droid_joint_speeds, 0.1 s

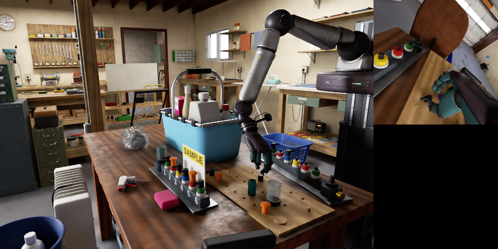R joints 16 76 3 80 -126 -44 37, 531 -5 60, 0 0 -100, 15 99 0, 26, tips 15 26 124, 23 68 125, 6 67 125, -10 41 65, -21 39 60. Torso joints 845. Base. Camera 1166 652 435, -44 -87 -22, -89 45 -3

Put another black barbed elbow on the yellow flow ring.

[-0.01, 0.04, -0.01, -0.04, 0.01, -0.01, 0.00, 0.73, 0.000, 0.000, 0.000, 0.000, 0.000, 0.000, 0.000, 0.000, 0.000, 0.000, 0.000, 0.000, 0.000, 0.000, 0.000, 0.000, 0.000, 0.000, 0.00]
